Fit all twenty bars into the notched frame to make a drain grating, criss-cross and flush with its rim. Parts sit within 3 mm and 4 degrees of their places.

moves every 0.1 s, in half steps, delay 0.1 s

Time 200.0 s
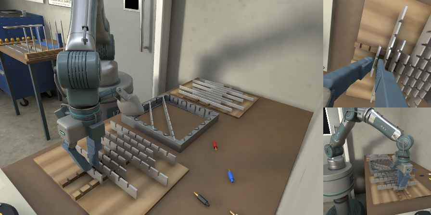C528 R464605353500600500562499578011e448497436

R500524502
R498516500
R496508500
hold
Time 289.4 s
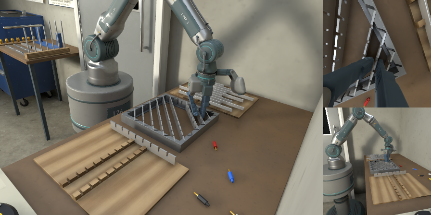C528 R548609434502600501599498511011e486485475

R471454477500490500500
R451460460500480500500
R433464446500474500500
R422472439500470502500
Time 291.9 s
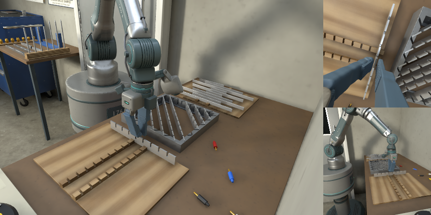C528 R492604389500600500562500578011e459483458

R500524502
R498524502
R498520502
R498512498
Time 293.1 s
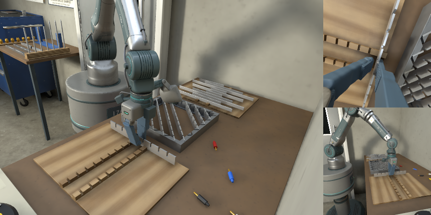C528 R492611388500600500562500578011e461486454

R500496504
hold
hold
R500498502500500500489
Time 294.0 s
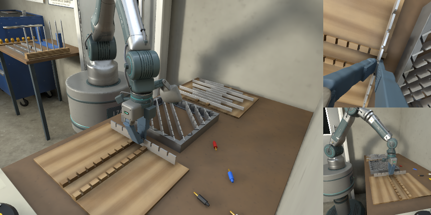C528 R492611388500600500562500578003e461485454

hold
hold
R500480502
R500460504
R503444506
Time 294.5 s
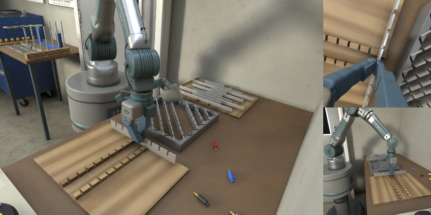C528 R492608388500600500562500578003e460484456

R507440511500504500500
R523448527500514500500
R540460546500522500500
R552472562500530500500
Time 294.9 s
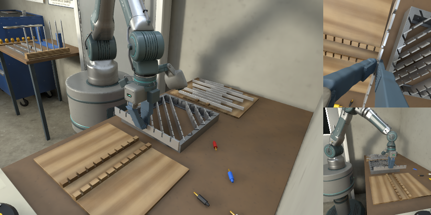C528 R495598392500600500568500574003e459481461

R557480568500534500500
R559488569502534498500
R561492569502534498500
R561496571502534498500
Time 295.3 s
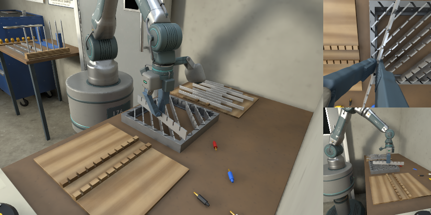C528 R508595406500600501584500555003e462477469

R561498571500534498500
R559502569500534498500
R559508569500534498500
R556516566500532498500
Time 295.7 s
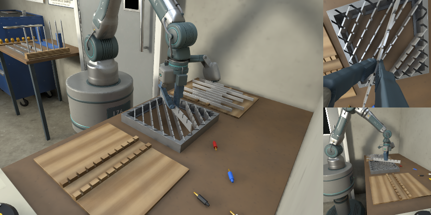C528 R521596421501600500595499531003e466476475

R552522562500530498500
R538528546502522500500
R521528526502512498500
R507518509502506498500
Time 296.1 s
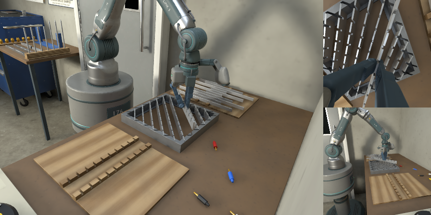C528 R531602432501600500599499512003e473477479

hold
hold
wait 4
R498496500
hold
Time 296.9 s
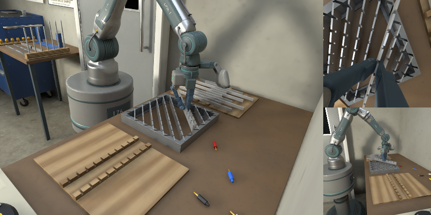C528 R532604432502600501599498511003e474478478

hold
R498498498498500500500
R495498495494498501500
R496500497494498499500
R498500498
R498504500
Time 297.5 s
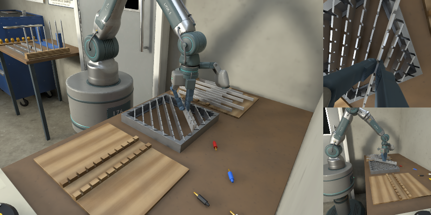C528 R531604432502600498599498511003e474478478

R498504500
R498504502
R497502504
R497500506
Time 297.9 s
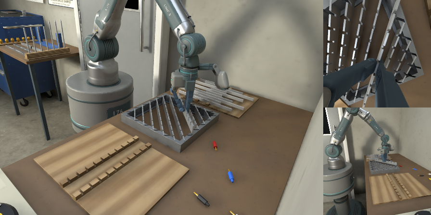C528 R531606431502600498599498511003e475478478

R498500504502498502500
R498502502504498502500
R498506500
R496506500
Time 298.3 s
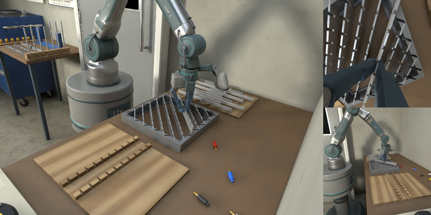C528 R531607432502600499599498511003e475479477

R498508500
R498506502
R498506500
R498506500
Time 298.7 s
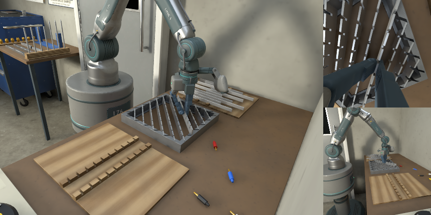C528 R531609432502600500599498511003e476480476

R498506500500500500500
R498506502
R498506502
R498504500
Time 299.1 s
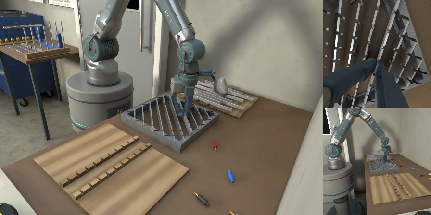C528 R531611432502600500599499511003e477481475

R498500500
hold
hold
R498498500500500500510
R498498500500500500505
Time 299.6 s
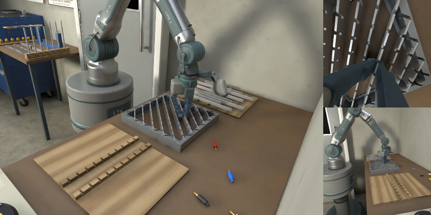C528 R531612432502600500599499511003e478481475

hold
hold
hold
hold
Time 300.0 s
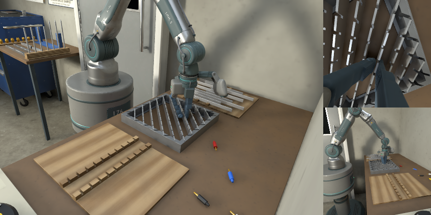C528 R531612432501600500599499511011e478481475

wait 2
R500494502
R502488502
R502474500
R500462502500498500500
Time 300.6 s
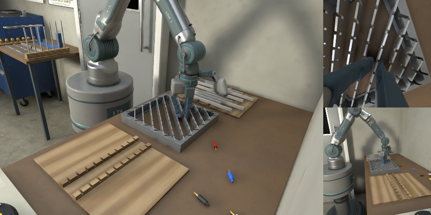C528 R532611432501600500599499511011e477480476

R504456514504494502500
R511456527510488503500
R521464540517480504500
R526472549523476505500
